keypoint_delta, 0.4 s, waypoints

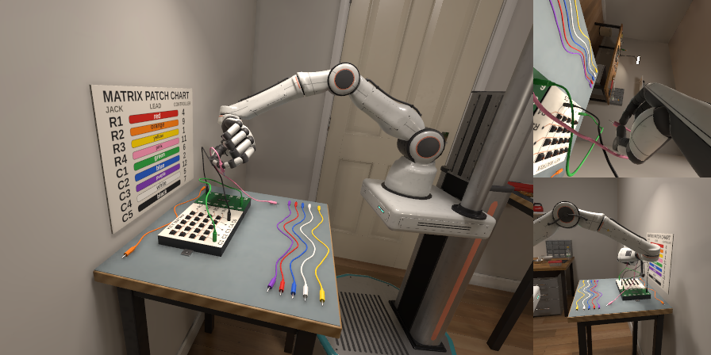R -114 220 665, -42 45 -79, 82 -19 -54, 0, tips 25 53 155, 26 76 157, 9 64 89, -15 61 79, -31 60 72. Base. Camera 413, 3 34 94, 100 -9 0

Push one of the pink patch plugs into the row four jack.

R490531507511507499514513502t503525486i505476485m500500500r500500500l501500500 B500500500
